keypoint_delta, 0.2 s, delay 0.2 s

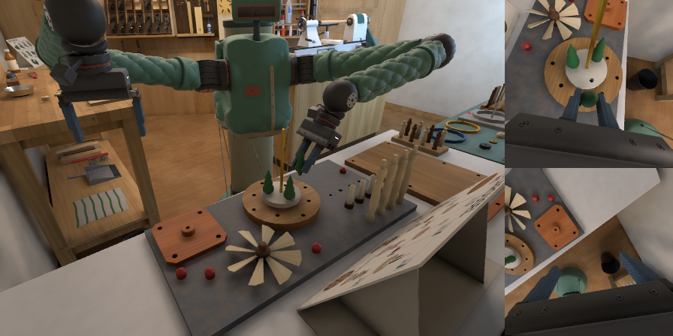R -293 216 527, 0 100 0, -98 0 -22, 110. L 126 378 661, -48 82 -31, -55 0 84, 29. Camera 1287, -1 50 87, 100 2 0

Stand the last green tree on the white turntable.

R501500500 L461508480514499475483499522
